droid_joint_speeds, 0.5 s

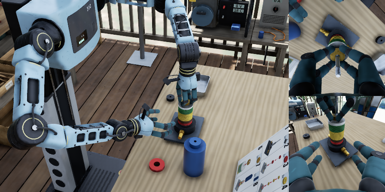R joints 28 59 -73 110 29 2 107, 439 -73 113, 51 78 -36, 83 -55 0, 74, tips 18 -45 131, 19 45 131, -19 45 131, -19 -45 131. L joints 87 13 -104 76 91 -75 7, 504 21 156, 0 1 -100, -56 83 0, 7, tips 20 12 129, 19 -11 129, -19 -7 130, -19 12 129. Torso joints 766. Base. Camera 738 -1009 1017, -29 73 -62, 94 34 -4

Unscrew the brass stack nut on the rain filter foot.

[0.01, 0.01, 0.00, 0.01, 0.00, -0.01, 0.01, 0.34, 0.000, 0.000, 0.000, 0.000, 0.000, 0.000, 0.000, 0.000, 0.000, 0.000, 0.000, 0.000, 0.01, -0.01, -0.01, -0.01, 0.02, -0.01, 2.24, 1.00, 0.000, 0.000, 0.000, 0.000, 0.000, 0.000, 0.000, 0.000, 0.000, 0.000, 0.000, 0.000, -0.004, 0.000, 0.000, 0.000]
